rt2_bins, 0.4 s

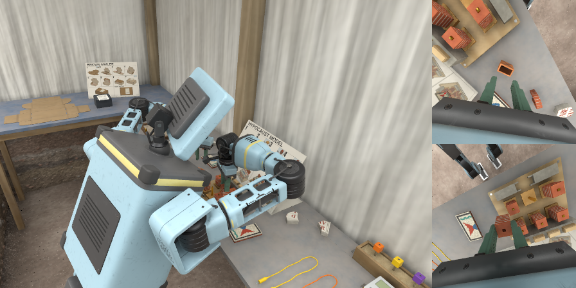R 401 -21 990, 0 -1 -100, 38 93 -1, 29. L 486 251 963, 0 -1 -100, -48 88 -1, 32. Base. Camera -292 -731 1738, 58 65 -48, 76 -65 4

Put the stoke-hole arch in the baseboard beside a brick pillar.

0 133 187 128 128 128 161 203 130 181 127 129 128 174 181 128 128 128
